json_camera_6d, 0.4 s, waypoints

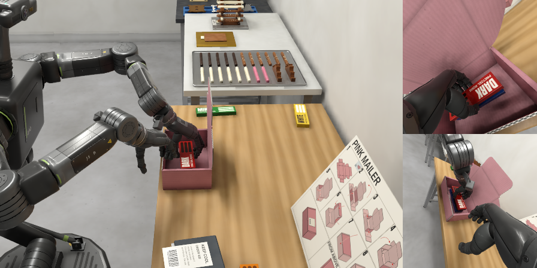R -135 78 1229, 6 81 59, 61 -49 62, 66, tips 15 6 124, 21 88 125, 4 87 125, -13 88 121, -28 90 109. L -48 69 1461, 0 84 54, -100 3 -4, 44, tips 15 -17 125, 21 -76 125, 4 -75 125, -12 -75 121, -28 -91 109. Base. Camera 896, 0 -84 -54
{"right": {"position": [-0.135, 0.078, 1.229], "rotation": [-0.787, -0.324, 0.524, 0.614, -0.492, 0.617], "gripper": 0.066, "thumb": [0.015, 0.006, 0.124], "index": [0.021, 0.088, 0.125], "middle": [0.004, 0.087, 0.125], "ring": [-0.013, 0.088, 0.121], "little": [-0.028, 0.090, 0.109]}, "left": {"position": [-0.048, 0.069, 1.461], "rotation": [0.052, 0.536, -0.843, -0.999, 0.030, -0.042], "gripper": 0.044, "thumb": [0.015, -0.017, 0.125], "index": [0.021, -0.076, 0.125], "middle": [0.004, -0.075, 0.125], "ring": [-0.012, -0.075, 0.121], "little": [-0.028, -0.091, 0.109]}, "base": [0.000, 0.000, 0.000]}

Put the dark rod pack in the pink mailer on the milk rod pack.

{"right": {"position": [-0.135, 0.078, 1.229], "rotation": [-0.787, -0.323, 0.525, 0.614, -0.492, 0.618], "gripper": 0.066, "thumb": [0.015, 0.006, 0.124], "index": [0.021, 0.088, 0.125], "middle": [0.004, 0.087, 0.125], "ring": [-0.013, 0.088, 0.121], "little": [-0.028, 0.090, 0.109]}, "left": {"position": [-0.047, 0.084, 1.471], "rotation": [0.052, 0.537, -0.842, -0.999, 0.030, -0.043], "gripper": 0.029, "thumb": [0.015, -0.025, 0.124], "index": [0.021, -0.071, 0.125], "middle": [0.003, -0.073, 0.125], "ring": [-0.012, -0.073, 0.121], "little": [-0.027, -0.091, 0.109]}, "base": [0.000, 0.000, 0.000]}
